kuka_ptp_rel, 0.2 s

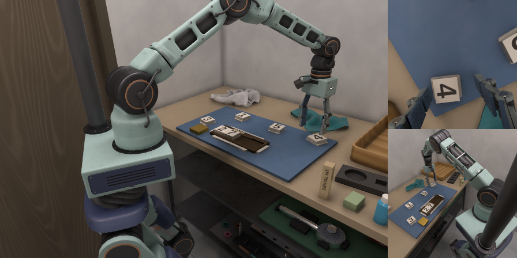R joints -17 56 -22 67 21 62 -19, 653 53 79, -2 0 -100, -21 98 0, 76. Torso joints 374. Base. Camera -4 -683 531, 24 87 -44, 95 -30 -6

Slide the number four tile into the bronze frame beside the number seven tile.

PTP_REL {A1 1.08, A2 2.97, A3 -0.50, A4 -3.75, A5 1.09, A6 1.04, A7 4.16}
